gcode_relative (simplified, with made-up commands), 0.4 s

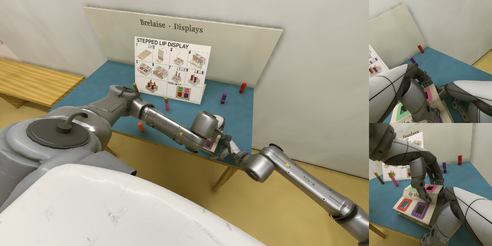R 443 58 17, -20 70 -69, 97 22 -7, 92, tips 11 6 134, 27 113 135, 17 115 133, -11 35 73. L 506 63 62, 3 -14 -99, -100 -1 -2, 58, tips 12 -13 133, 25 -86 136, 7 -87 135, -11 -86 131. Base. Camera 115 33 648, 52 28 -81, 48 -88 0

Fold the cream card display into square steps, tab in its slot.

T1 G91 G1 X0.0 Y0.0 Z0.0 A0.0 B0.0 C0.0 S91.1
T2 G91 G1 X0.6 Y-0.1 Z-0.5 A0.0 B0.0 C0.0 S42.7
T2 M100 (thumb) 0.2 -1.0 -0.1
